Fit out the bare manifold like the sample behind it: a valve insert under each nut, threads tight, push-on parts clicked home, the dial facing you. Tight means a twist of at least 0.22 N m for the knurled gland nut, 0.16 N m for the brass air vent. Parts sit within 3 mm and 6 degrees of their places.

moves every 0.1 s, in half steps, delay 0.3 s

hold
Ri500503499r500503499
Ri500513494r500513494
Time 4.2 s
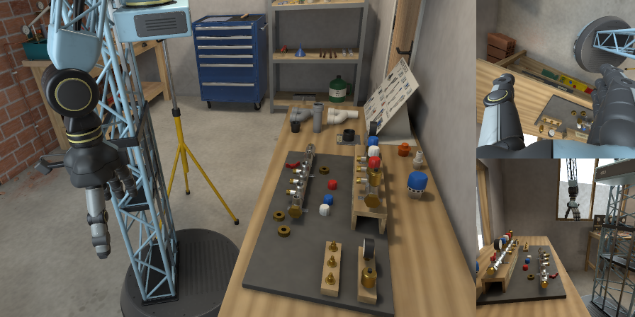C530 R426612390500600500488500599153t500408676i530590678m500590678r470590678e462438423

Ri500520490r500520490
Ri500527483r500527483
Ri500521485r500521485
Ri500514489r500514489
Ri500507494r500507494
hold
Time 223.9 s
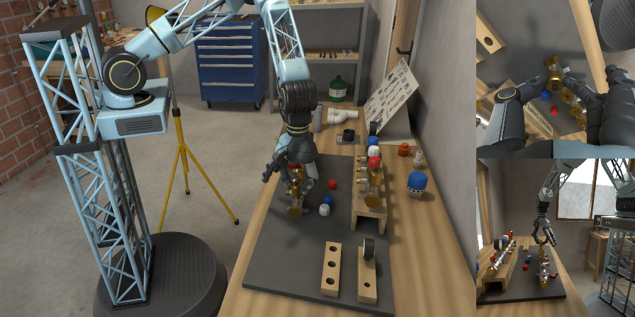C530 R534649459500600500433500574026t500473676i530599675m500522678r470608670e511515553

Ri500501500
Rm500501500
R500498500500496500500t500500499m500501500
R500500500500486500500t500498500m500502500
R498500499500470500500t500494500i500507496m500507500r500505497
R498500499500444500500t500493500i500514491r500509494
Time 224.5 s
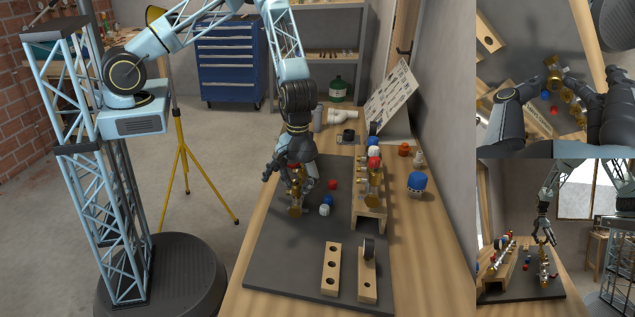C530 R534648459500600500432500573031t500471676i530599675m500524678r470608670e511515553

R498498499500422500500t500496500i500515490r500511491e491476479
R500498500500410500500t500499500i500515490r500510492
R498500499500408500500t500501500i500513490r500509493
R501500498500408500500i500509493e488468469
R500500497500408500500i500504496r500502498
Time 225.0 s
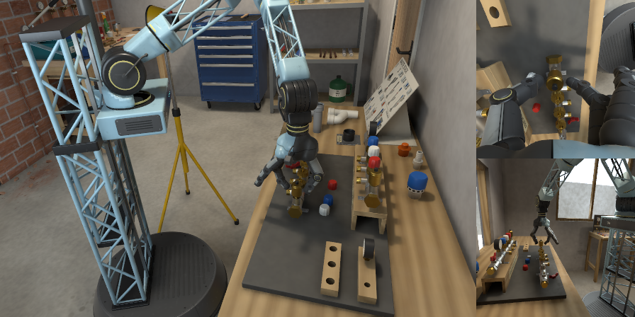C530 R533648459500600500407500537043t500465676i530612667m500531678r470617664e510511549

R501498498500406500500i500505496r500502498
R500498500500406500500r500503497e485468465
R500498500500406500500r500504496
R500500500500406500500i500501499
R501500498501404498500r500504496e481470457
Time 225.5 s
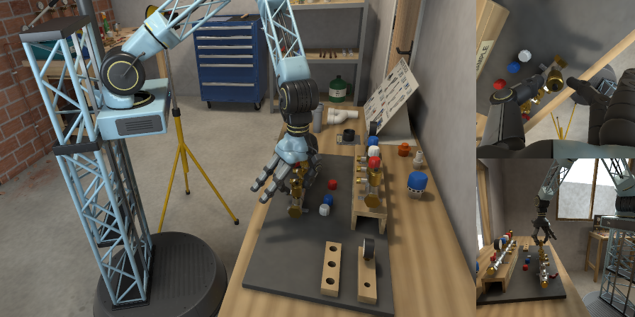C530 R534648458500600500410500456043t500466676i530623659m500531678r470622660e506503541

R500500497501402498500
R500500500500400500500
R502498501500398500500
R500498500500398500500
R501498498500398500500
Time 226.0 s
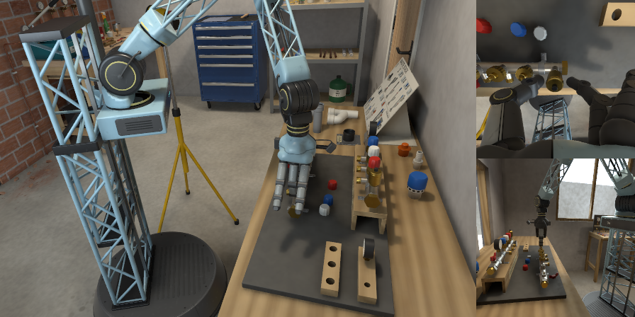C530 R534649458500600500474500403043t500466676i530625657m500531678r470622660e502495531

R500500500500398500500e480478456
R502500501500396500500
R500500503500394500500
R500498500500390500500
R499500502502388501500
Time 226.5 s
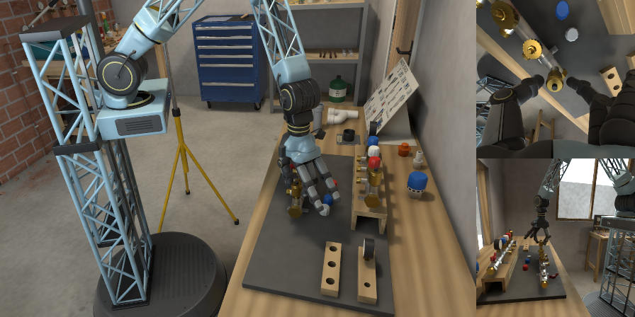C530 R534648458500600500561500421043t500466676i530625657m500531678r470622660e496488519

R500500500502388501500e475486448
R500500500501388498500
R499500502501386498500
R499498502500384500500
R499500502500384500500e477492452
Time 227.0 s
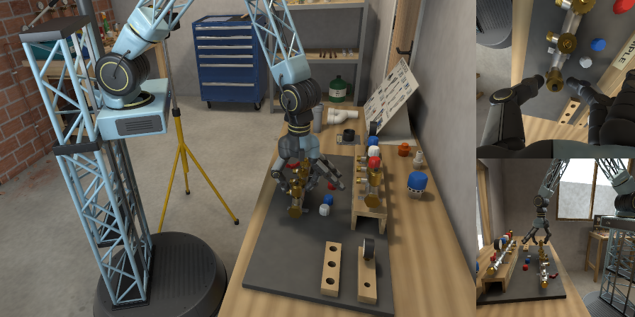C530 R534648459500600500600500507043t500466676i530625657m500531678r470622660e490483506

R499500502500384500500
R497500500502382501500
R498500499500382500500
R498500499501384498500
R499500502501388498500e476500451
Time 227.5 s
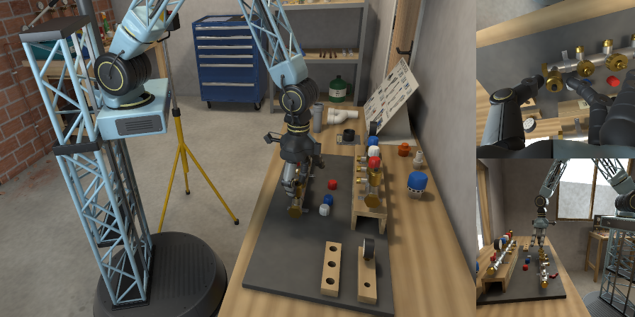C530 R534648459500600500554500584043t500466676i530625657m500531678r470622660e483481493

R500498500500402500500
R500500500500418500500
R500500500500444500500
R498500499500464500500
R500500500500480500500
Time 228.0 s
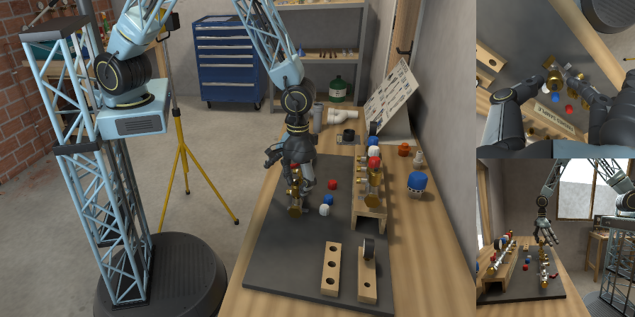C530 R534648459500600500452500588043t500466676i530625657m500531678r470622660e477480480

R499500502502490501500
hold
R500500500500500500500
hold
hold
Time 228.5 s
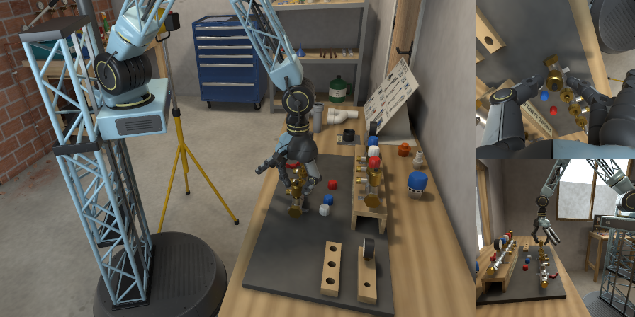C530 R534648459500600500432500573043t500466676i530625657m500531678r470622660e475481476

R500502500t500502500m500498500r500503497
Rt500506500m500495500
Rm500495500
Rt500506500m500495500
Rt500506500m500495500
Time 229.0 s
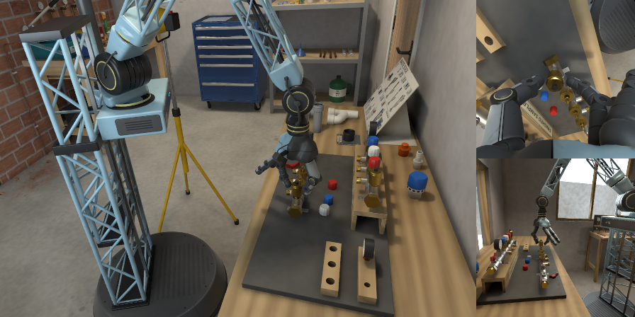C530 R534649459500600500432500573041t500467676i530625657m500530678r470621660e475481476

R500500500t500501500m500495500
Rm500495500
R500500500500502500500t500505498m500495498r500503497
R500500500500514500500t500511497i500495504m500488496r500500499
R500500500500530500500t500515495i500493506m500482493r500497503
R500500500500554500500t500515495i500493506m500480492r500494505
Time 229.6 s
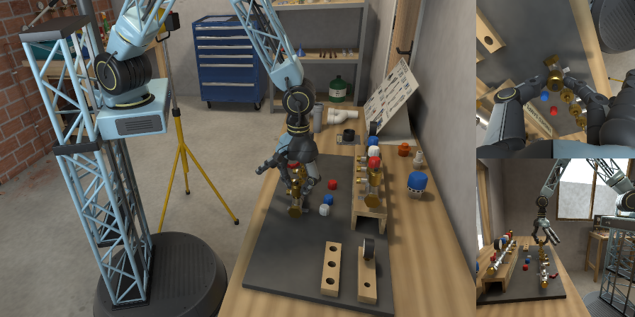C530 R534649459500600500432500573029t500471677i530625657m500524679r470621660e475481475

R499500502500578500500t500515495i500492506m500479492r500494505
R500500503500598500500i500492506r500493505
R502500501500610500500i500492506r500495504e527498556
R502500501500616500500i500492505r500496503
R502500501499618502500i500492505
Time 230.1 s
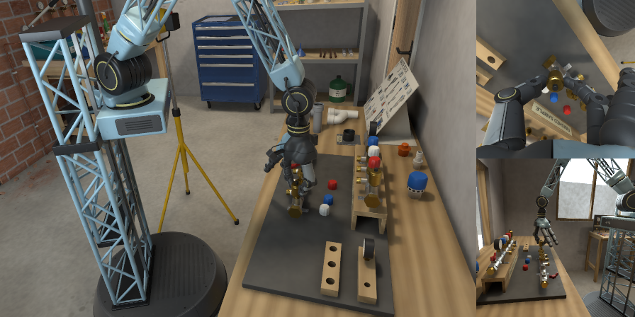C530 R534649459500600500454500589026t500474676i530618663m500523678r470616665e477481479

R502500501499618502500i500493504
R502500501500616500500i500493504
R502500501500616500500
R500500500500616500500i500495502e527510558
R502500501499618502500
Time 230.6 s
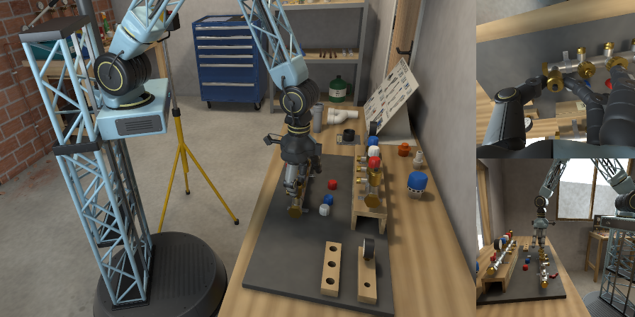C530 R534649459500600500558500581026t500473676i530605672m500522678r470608670e484481493

R502498501499616502500i500497501
R500500500500614500500i500496501
R500500500500612500500
R502498501500610500500
R502500501499608502500e529524560
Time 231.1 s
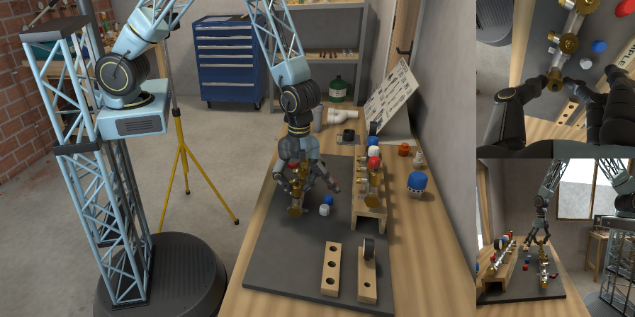C530 R534649458500600500600500491026t500473676i530597675m500522678r470608670e491484506

R500500500499606502500
R502500501499606502500
R500500500500604500500e523528553
R500498500500602500500
R500500500500602500500
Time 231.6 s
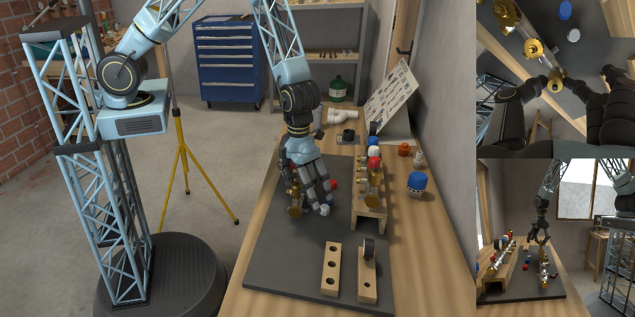C530 R534649458500600500548500413026t500473676i530594676m500522678r470608670e497489520

R500500500500600500500
R500500500500598500500
R500500500499596502500e521534547
R500500500499594502500
R500500500500594500500e519536543
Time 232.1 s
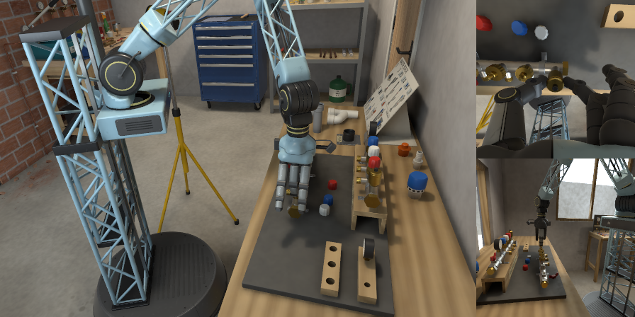C530 R534649458500600500460501408026t500474676i530594676m500523678r470608670e502496532

R500498500500594500500
R500500500500592500500
R500500500500592500500
R499500502500590500500e514534532
R500500500500590500500
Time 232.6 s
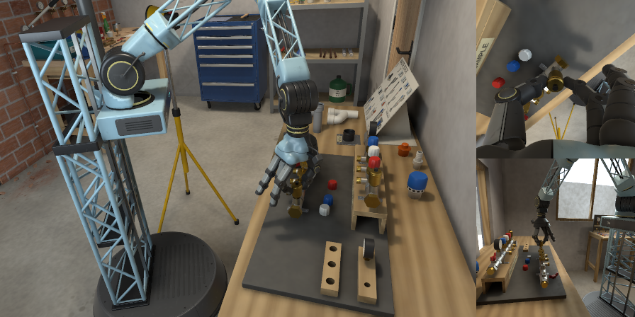C530 R534649459500600500408500461026t500474676i530594676m500523678r470608670e507505543

R499500502500590500500
R499500502500584500500e510530524
R499500502502564501500
R499500502500540500500
R499500502500518500500
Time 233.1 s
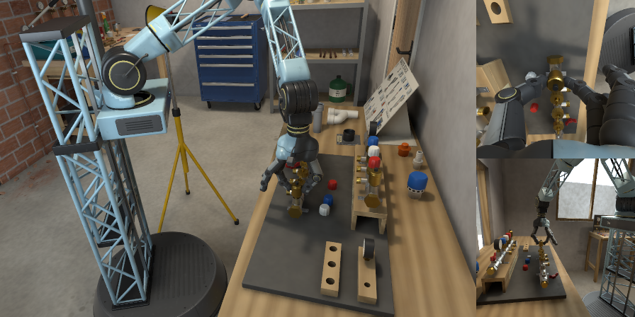C530 R534649459500600500412500547026t500474676i530594676m500523678r470608670e510512550

hold
hold
R499498502t500513496m500481493
Rt500506498m500491497
Rt500499500m500500501
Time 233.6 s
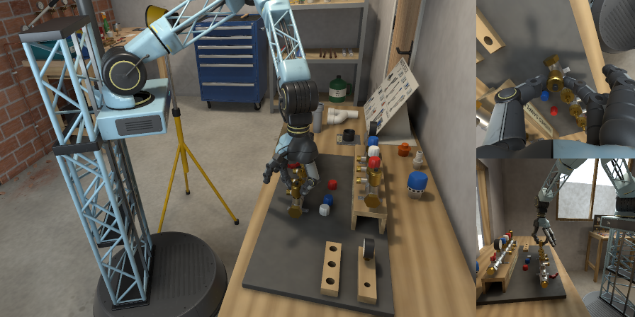C530 R534649459500600500432500573026t500474676i530594676m500523678r470608670e511516553

R499498502m500501500
hold
R500498500500498500500t500500499m500501499
R500498500500486500500t500499500i500504498m500503500r500502499
R500500500500470500500t500495500i500509496m500506500r500505497
R498500499500444500500t500493500i500519490m500506500r500507495e495484487
R498500499500422500500t500495500i500517490r500507495
R498500499500410500500t500498500i500515490r500508494
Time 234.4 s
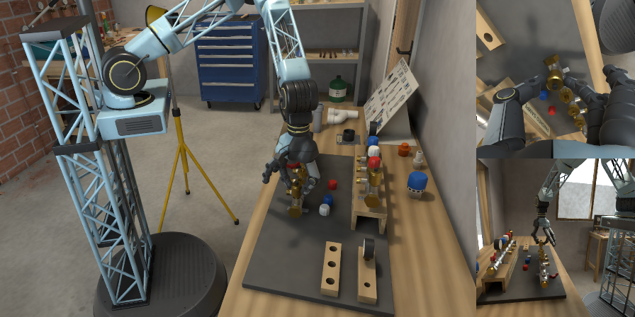C530 R534649459500600500427500569032t500471676i530596675m500526678r470608670e511515553

R500498497501410498500i500512492m500501500r500506495e489468470
R501498498501408498500t500501500i500509494r500505495
R501500498500408500500i500506495r500505496
R500500500500406500500
R498500499500406500500i500503498e484470467
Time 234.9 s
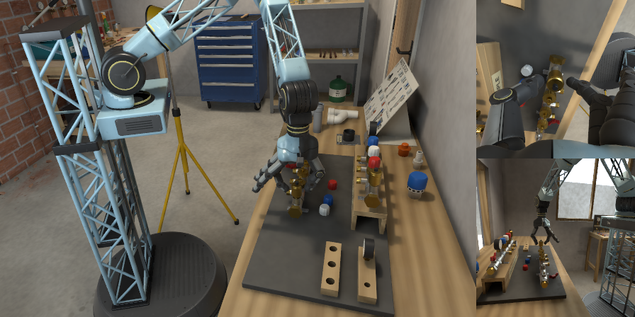C530 R534649458500600500400500505043t500465676i530620661m500531678r470618663e509509547

R498498499500406500500i500505496r500505496
R501500498500406500500i500503497r500504496
R503498500501404498500
R501500498500402500500i500501499e483470458
R500498500500400500500
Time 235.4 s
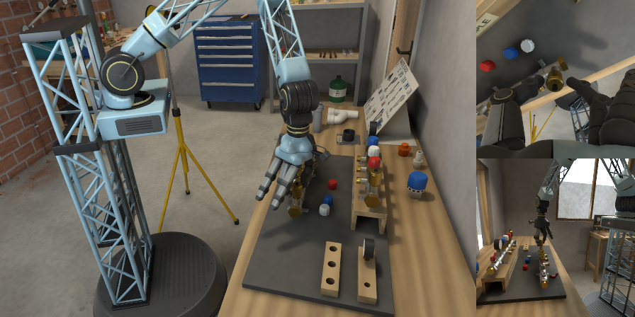C530 R534649458500600500429500429042t500466676i530625657m500531678r470622659e505501538

R502500501500398500500e482474460
R500500500501398498500
R500500500501398498500
R502498501500398500500
R500498500500396500500
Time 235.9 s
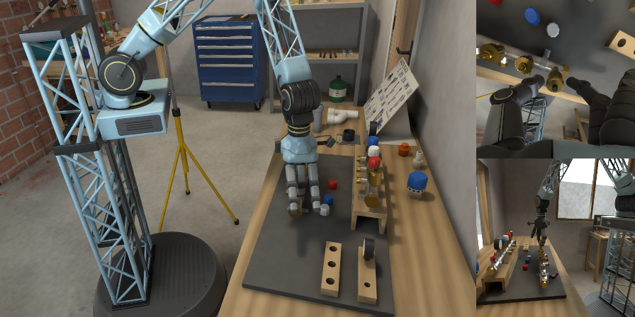C530 R534649458500600500501500400042t500466676i530623658m500531678r470625657e500493527

R502500501500392500500e479480453
R500500500500390500500
R500500503500390500500
R499500502500388500500
R499498502502388501500
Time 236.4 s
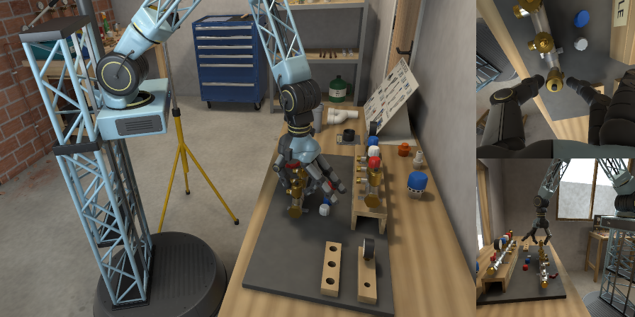C530 R534649458500600500586500449042t500466676i530624658m500531678r470625657e494486514

R499500502502386501500e475488448
R499500502501384498500
R500500500501382498500
R498498499500382500500
R497500500500384500500e477496452
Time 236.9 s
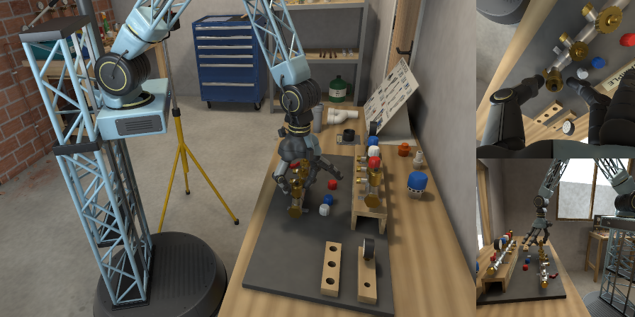C530 R534649459499600500589501546042t500466676i530624658m500531678r470625657e488483501

R499500502500384500500
R498500499500384500500
R498500499502386501500
R498500499502400501500
R500500500501420498500
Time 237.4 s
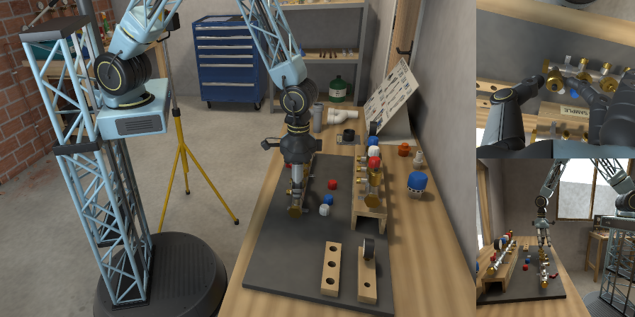C530 R534649459500600500505500600042t500466676i530624658m500531678r470625657e482481488

R499500502501444498500
R499500502500466500500e493502490
R500500500500482500500
R502500501500490500500
hold
